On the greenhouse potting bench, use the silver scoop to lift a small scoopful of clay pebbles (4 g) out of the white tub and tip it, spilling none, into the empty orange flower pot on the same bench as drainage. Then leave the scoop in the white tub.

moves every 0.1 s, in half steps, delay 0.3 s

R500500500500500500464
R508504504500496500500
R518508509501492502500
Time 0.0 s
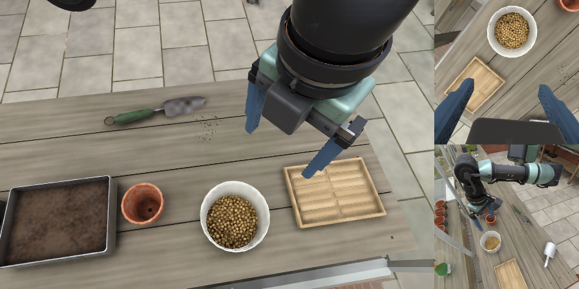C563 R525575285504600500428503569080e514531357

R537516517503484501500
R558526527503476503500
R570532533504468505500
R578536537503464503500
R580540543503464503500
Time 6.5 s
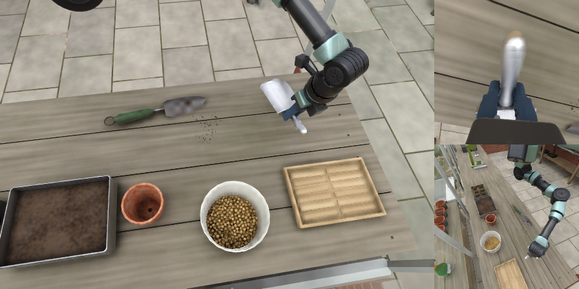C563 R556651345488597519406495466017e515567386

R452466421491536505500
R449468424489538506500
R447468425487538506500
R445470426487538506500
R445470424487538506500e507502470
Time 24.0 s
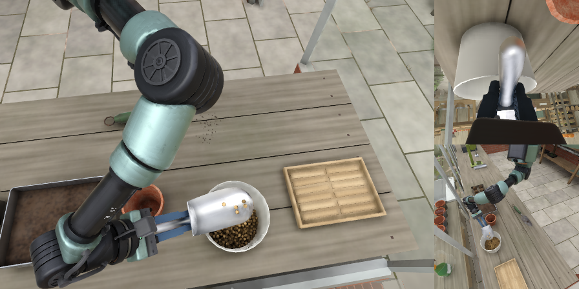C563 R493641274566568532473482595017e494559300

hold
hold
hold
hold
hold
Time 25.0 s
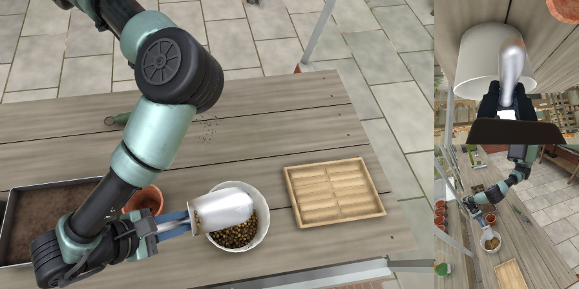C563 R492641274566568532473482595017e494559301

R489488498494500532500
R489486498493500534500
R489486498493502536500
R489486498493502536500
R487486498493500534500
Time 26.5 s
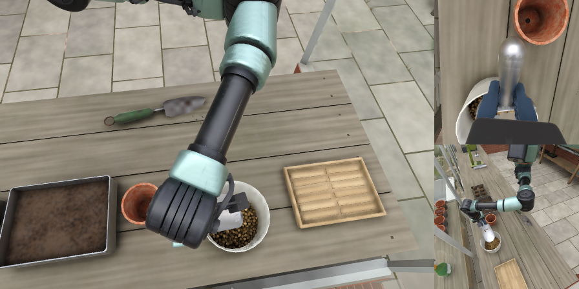C563 R490631272487598513484485598017e517558335

R520482497488490532500
R520482497488490534500
R520482497490490533500
R522484497489490531500
R523492499488488532500
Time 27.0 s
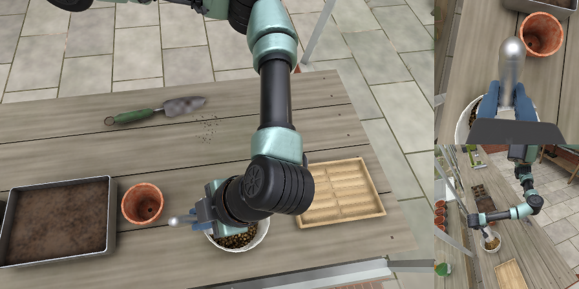C563 R496626271456590499478490597017e519566346

R524502502487486530500
R525512506486486528500
R528520507484486527500
R528522507484484527500
R526522508487486523500
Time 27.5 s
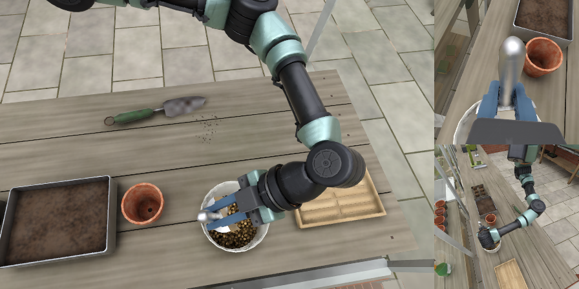C563 R502625271432571483469493595017e519576351

R519524506491490516500
R512526504494494508500
R508530504
R505528503500500500500
R508522506
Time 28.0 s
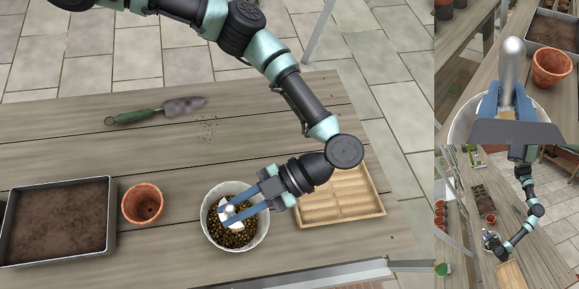C563 R509631273422552466459498591017e516587356

R511514509
hold
hold
hold
hold
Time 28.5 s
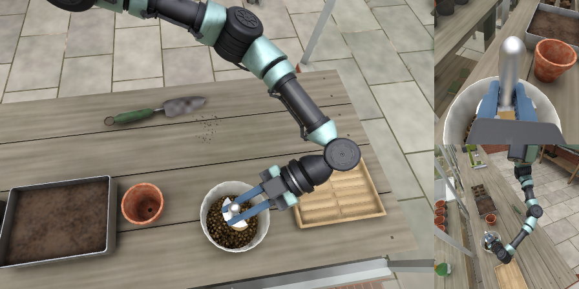C563 R511637274422551465459498591017e515590354

R510498505
R516492509503500501500
R513484508
R506478504503500497500
R500476500504502492500
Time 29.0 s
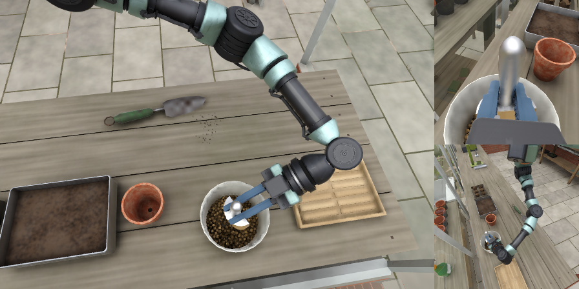C563 R512636275421551466459498591017e515590354

R495478497505504490500
R485488494511506483500
R478498491515508476500
R475504489516508471500e507476496
R475504489516508471500
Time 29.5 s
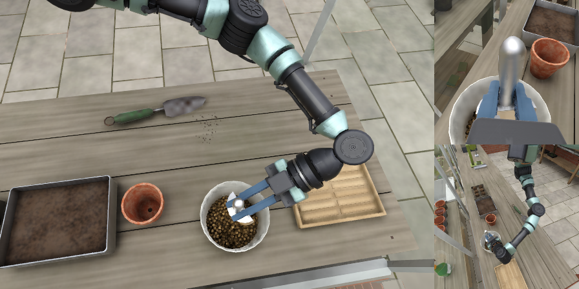C563 R513631275424558470460496592017e517585355

R475504489516510471500
R473504490518510471500
R475502489518510471500
R478504491518510471500
R478504493515508470500
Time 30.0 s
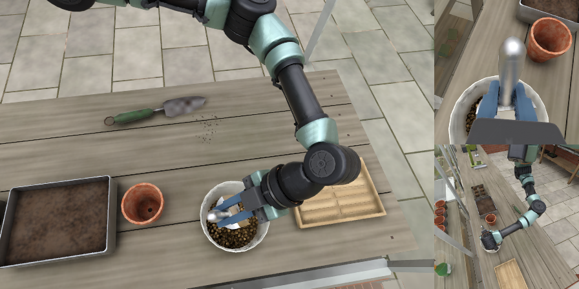C563 R506632273442580487467491594017e519577353

R479506494514508468500
R480506498514506468500
R482508498512506468500
R482508498512506468500
R483506499512506468500
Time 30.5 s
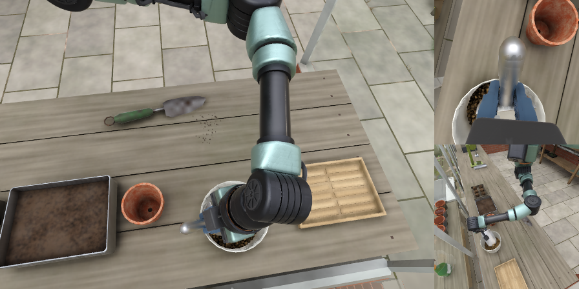C563 R499634270468595505471486595017e519566344

R483506499514508468500
R483506499514508468500
R483506499514506468500
R485504499512506466500
R490506501510508467500
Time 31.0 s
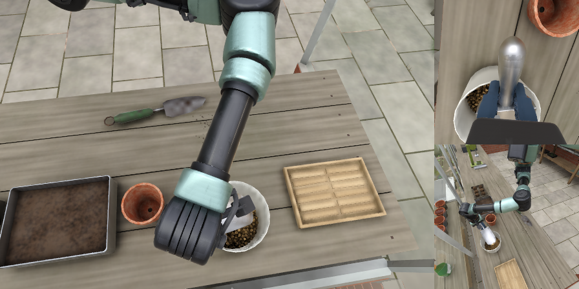C563 R494636270499598518472482594017e515558331

R496508506510508467500
R501510508510506467500
R503510508509506465500
R503510508509508465500
R503510508509508465500
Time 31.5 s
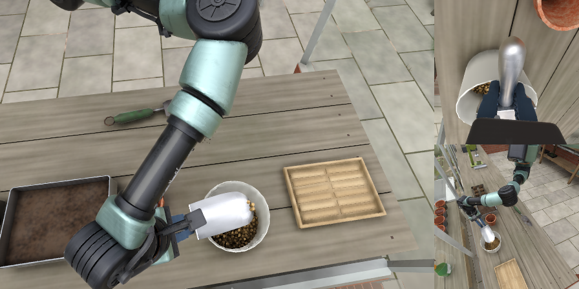C563 R492638271532591527473481594017e507554316

R503510508508508468500
R503508508508508468500
R502504506506506475500
R499502503504504482500
hold
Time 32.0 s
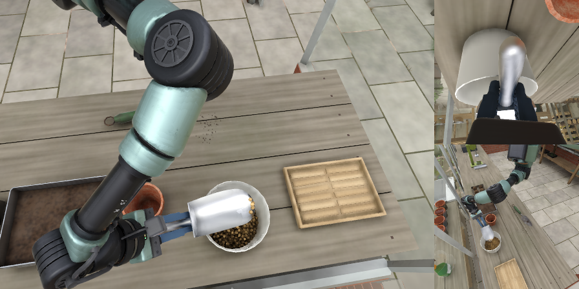C563 R492641273561573531473482595017e497556303

R501500502
hold
hold
hold
hold
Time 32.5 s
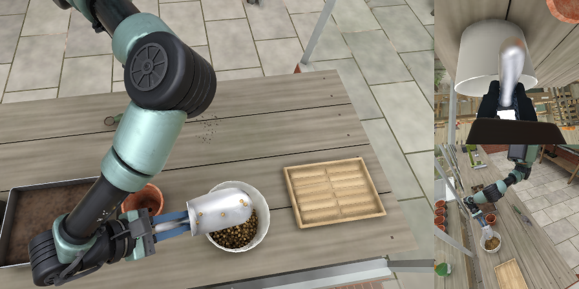C563 R493641274570564531474483595017e492558299

hold
hold
hold
hold
hold
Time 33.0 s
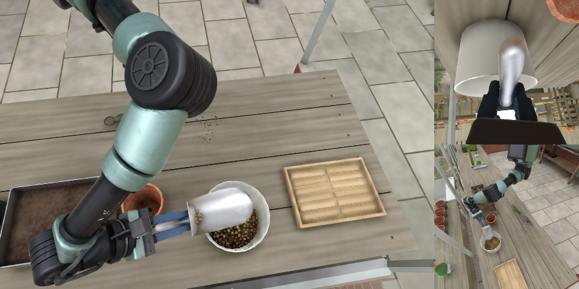C563 R493641274570565531474483595017e492558299

hold
hold
R497498499499500504500
R496496499498500513500
R494492500496500525500
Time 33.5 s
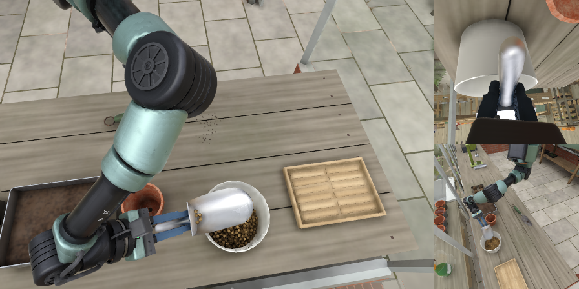C563 R493641274570565531474483595017e492558299

R491490499494500532500
R489488498493500536500
R489488498493500536500
R489488498494500534500
R489486498494500534500
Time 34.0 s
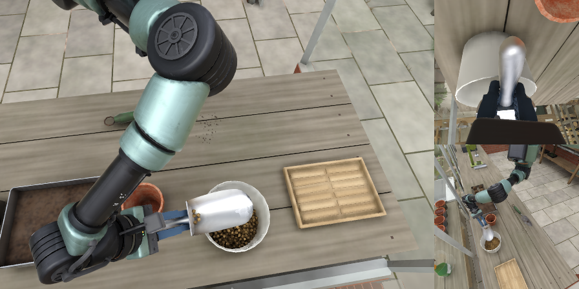C563 R491639273555579528478481596017e498554304

R489486498493500536500
R489486498493500536500
R493486498494498534500
R499484498493496534500
R508484497491492535500
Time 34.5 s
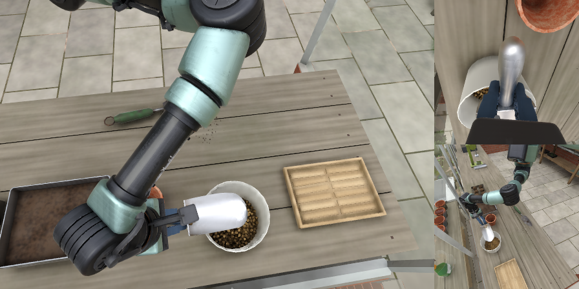C563 R488636273524594523485481597017e508552318

R516486499490490533500
R518486498489490531500
R520484497489490531500
R520484495490490533500e514534546
R520484495490490533500e510540541
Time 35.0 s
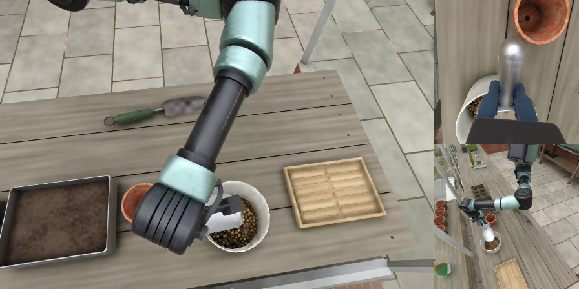C563 R489632272491599514484484598017e516555332

R520482497490490533500e507534538
R520482497490488533500
R520482495489488531500
R522482497489490531500
R523486499488490532500
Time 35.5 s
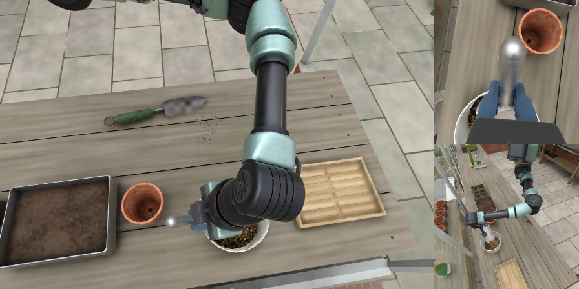C563 R495627271459591502479488597017e519564344

R523496501488488532500
R525508504487486530500
R525516506484484527500
R528520507484484527500
R528522507486486526500
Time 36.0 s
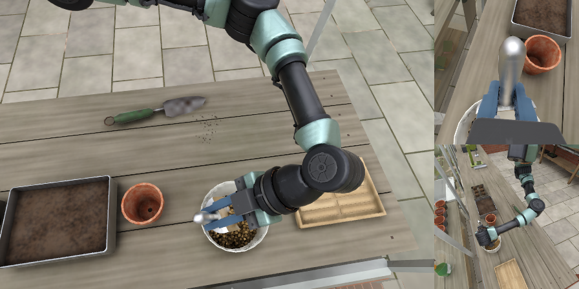C563 R501624271434574486471492595017e519574350

R523524507488488521500
R517524507492492513500
R512526504496496506500
R508528504
R506526504
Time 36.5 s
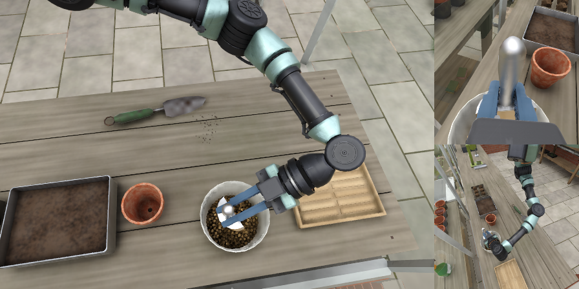C563 R508630273422553468460497592017e516586355

R508522506
R514512510
R517504513
R511500509
hold
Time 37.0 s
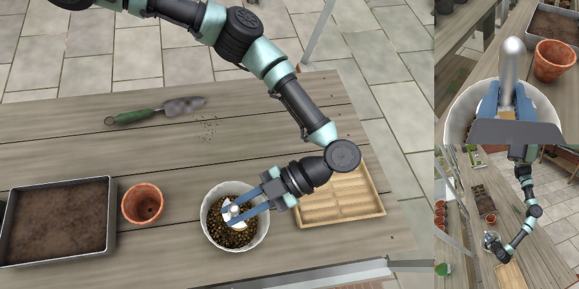C563 R511637274421552466459497591017e515589354

hold
hold
R511500507
R517496511
R513488508502500499500
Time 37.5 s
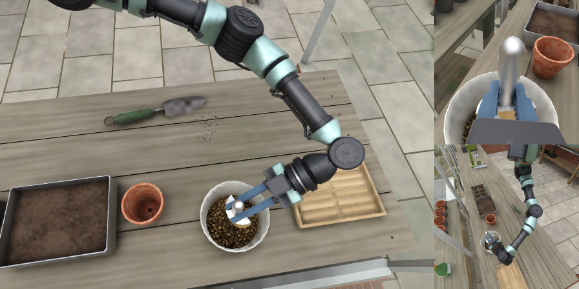C563 R513637275421552466459497591017e515589353

R505480503505500496500
R499474498506500494500
R495476497506502492500
R485486494508506485500
R476496491513508477500
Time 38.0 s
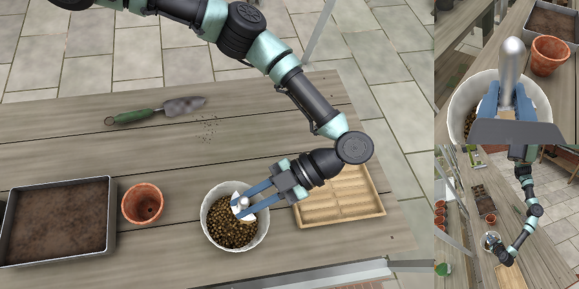C563 R515634277423554468459496591017e516587354

R472502486516508473500
R470502487516510471500
R470504487518510471500
R472504486518510471500
R472504486518510471500
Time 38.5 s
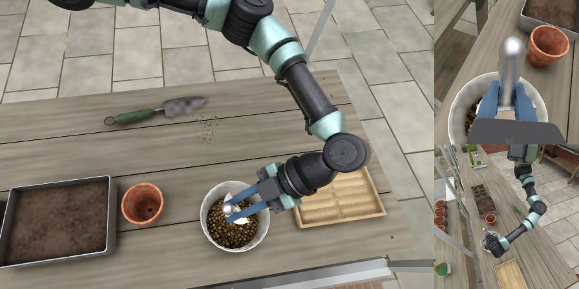C563 R510632275433572479464493593017e518580355

R473504488517510469500
R476504491515510470500
R479506494515508470500
R480506496514506468500
R480506498514506466500
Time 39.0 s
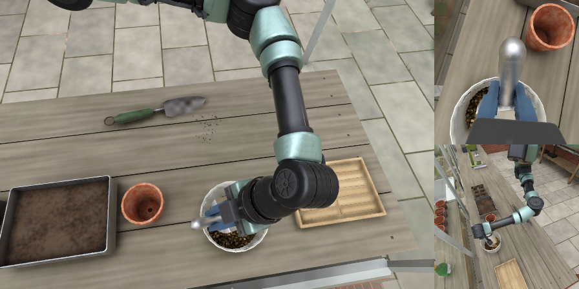C563 R502633271456590499470487594017e519569347

R483506499512508468500
R483506499512508468500
R483508499514506468500
R482506498514506468500
R482504498512506468500e475490445
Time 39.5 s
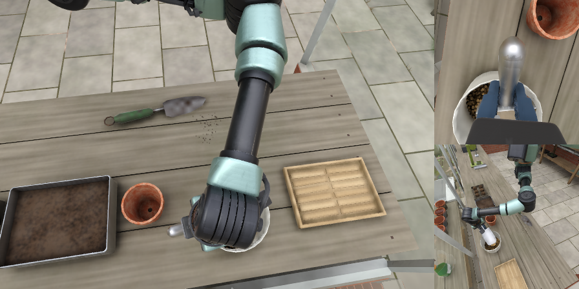C563 R496635270486598513472483595017e517559336

R483504499512508466500e471492445
R491508503512508466500e469492447
R497508505510506467500e469492451
R500510506510506467500
R503510508509508465500
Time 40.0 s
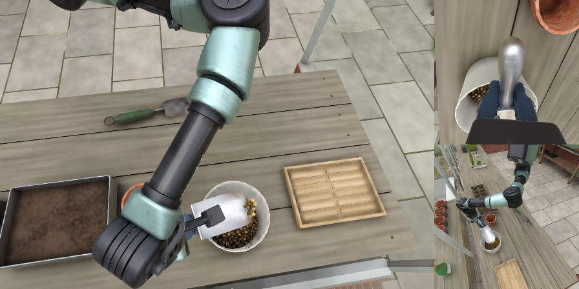C563 R492637270519595525472481594017e510554321

R504510507507508466500
R503510509507508466500
R501508508509508465500
R500508506508506468500
R502506506506506475500
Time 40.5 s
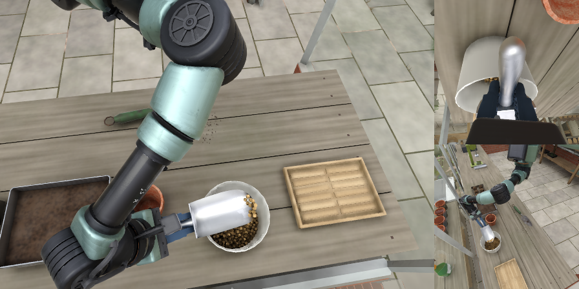C563 R492640272551581530473482594017e501554308

R501502504504504482500
R501500502503502490500
hold
hold
hold
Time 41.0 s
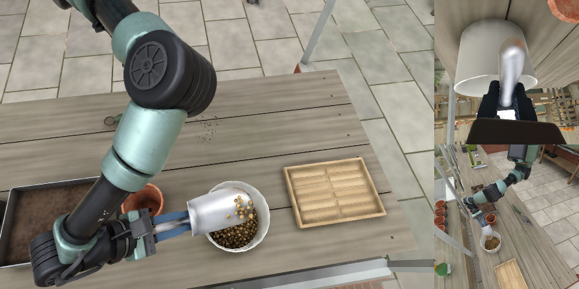C563 R493641274570564531473483595017e492558299

hold
hold
hold
hold
hold
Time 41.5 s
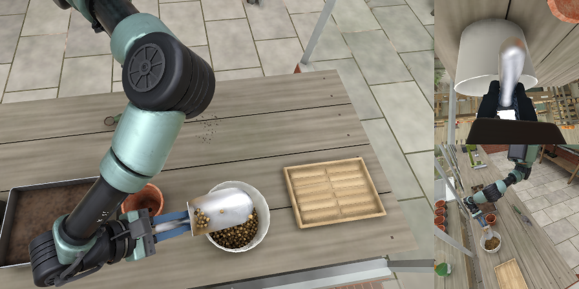C563 R493641274570564531473482595017e491558298

hold
hold
R498498501499500504500
R496496499498500511500
R494494500496500520500
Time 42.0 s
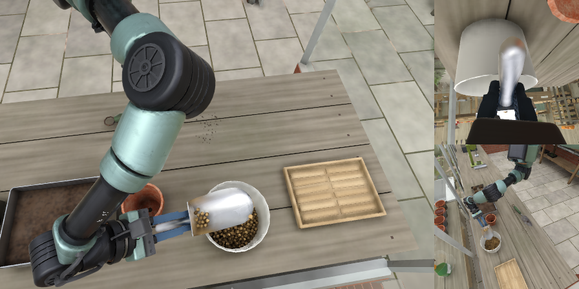C563 R493641274570564531473482595017e491558298

R491492499495500529500
R491490499494500534500
R489488499494500534500
R489488498494500534500
R489486498494500534500
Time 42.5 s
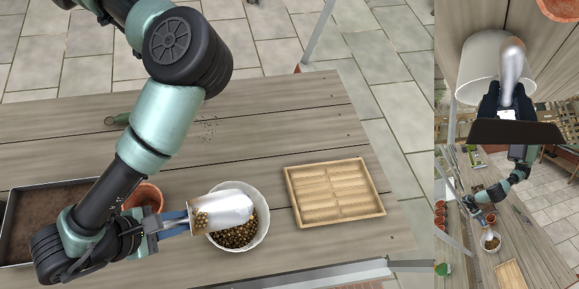C563 R491640273557577529477481595017e497555303

R489486498494500534500
R489486498493498534500
R491486499493498534500
R495486497493498534500
R503486497492496532500
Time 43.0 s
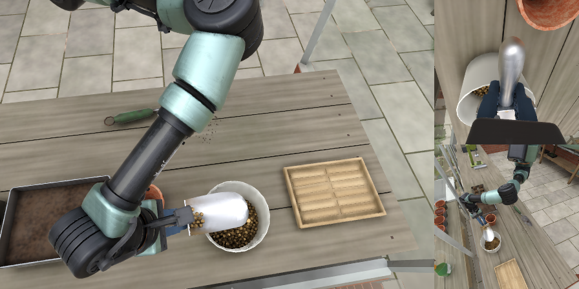C563 R488636273528593524483480597017e507551316

R512484498491492530500
R516484499489490531500
R518484498489490531500
R520484495489490531500
R520484495490490533500
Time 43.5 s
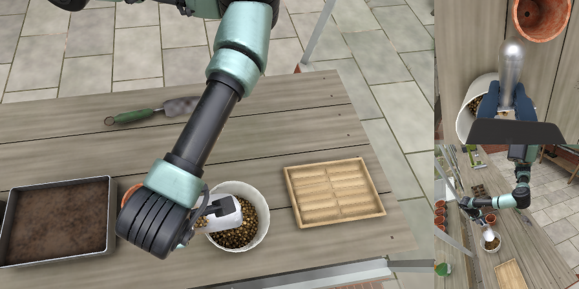C563 R489632272496599516485483597017e515554330

R520484497490490533500
R520482497489490531500
R520482497489490531500
R520482497489490531500
R520482497489490531500
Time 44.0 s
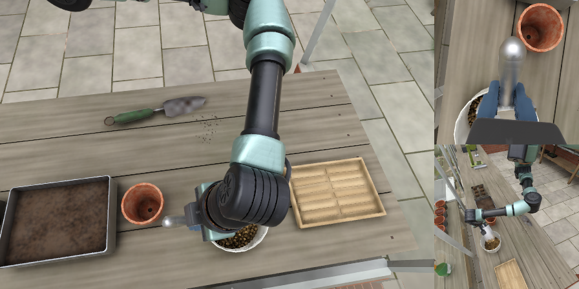C563 R494628271464593504480488597017e519561343

R521486499489490531500
R524494502489488529500
R527502506486488528500
R528508507484488529500
R529512509484486527500
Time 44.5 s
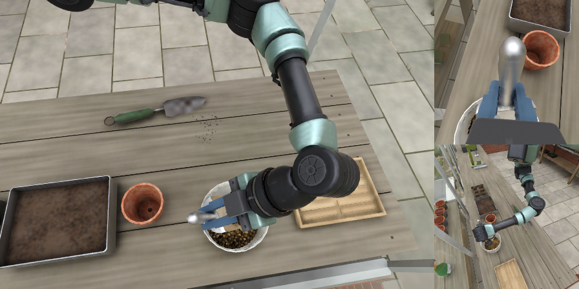C563 R500623271438578490473491596017e519570349

R529514511486486526500
R529512511487488523500
R522508507489490518500
R512504504493494511500
R507502502497498505500
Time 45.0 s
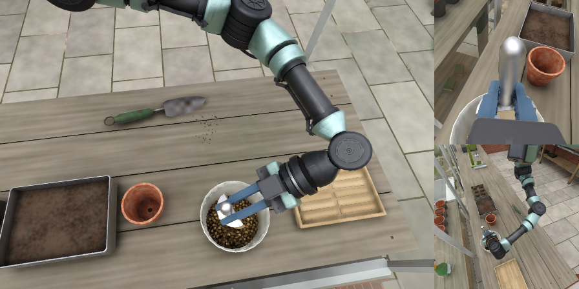C563 R508626273423556471463496593017e518582355

hold
hold
hold
hold
hold
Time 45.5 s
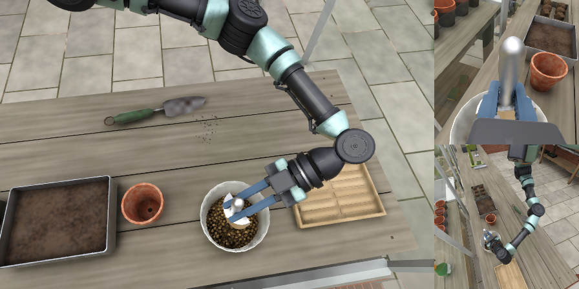C563 R511627274420549466459497591017e516586355

hold
hold
hold
hold
hold
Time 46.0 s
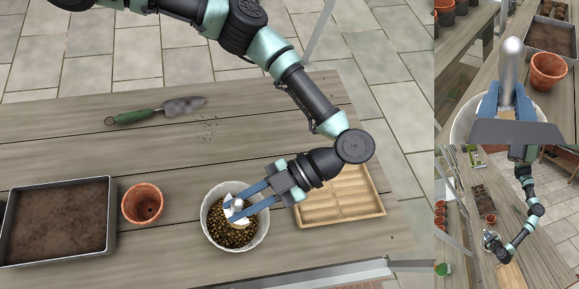C563 R511627274420549466459497591017e516586355

hold
hold
hold
hold
hold
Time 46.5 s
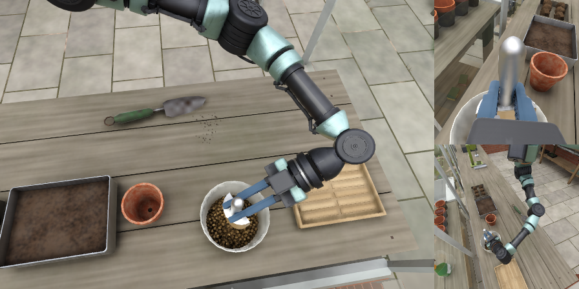C563 R511627274420549466460497591017e516586355

hold
R501500502498500501500
R503500501499500503500
R503498503497498505500
R503498503
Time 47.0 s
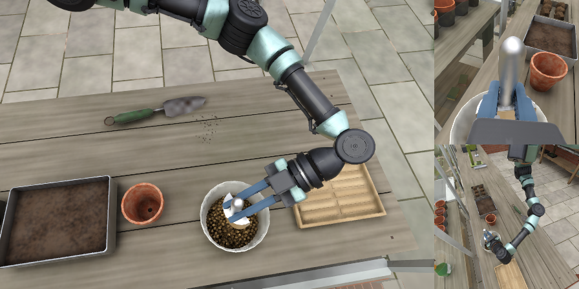C563 R511627274420549466460498591017e516586355

R503498503497500503500
R503498501
hold
hold
hold
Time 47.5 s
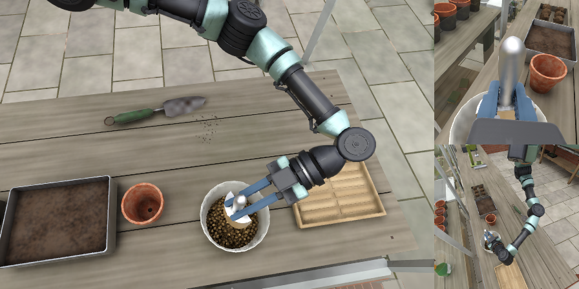C563 R512627275418546464459498591017e516587355

R501496502
R503490501
R503482501498500501500
R503476501
R503474503
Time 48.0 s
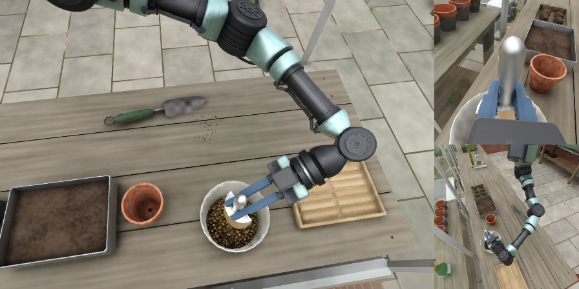C563 R512626275418546464459498591017e516586355

R503476503
R503482501
R501486502
R500492500
hold
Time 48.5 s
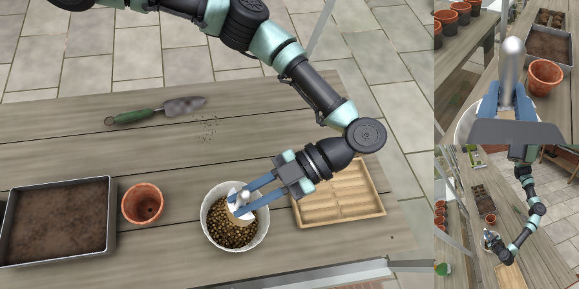C563 R513620275418545464459499591017e517584356

hold
hold
R501502502501500502500
R503502501499500503500
R503502501499500503500
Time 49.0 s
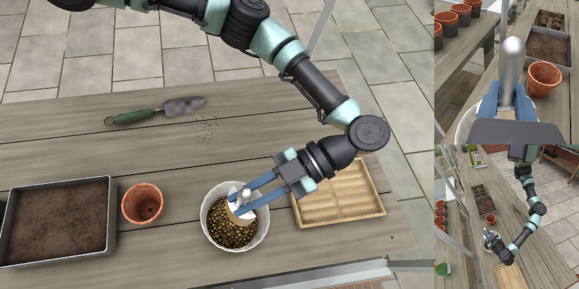C563 R513619275418545464459499591017e517583356

R503502501
hold
hold
R501500502499500503500
R503500503
